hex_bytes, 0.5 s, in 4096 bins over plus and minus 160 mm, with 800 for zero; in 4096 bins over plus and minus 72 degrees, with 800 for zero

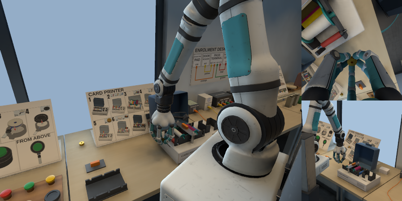R 55 453 650, -1 100 0, -84 -1 -55, 20, tips 0 -18 146, 18 -6 146, 12 15 146, -10 14 147, -16 -5 147. Base. Camera 567, 0 37 93, 100 -1 0

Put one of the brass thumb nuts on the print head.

A472BC5C280080541BF70800800800800800800800800800800800800800800800800800800
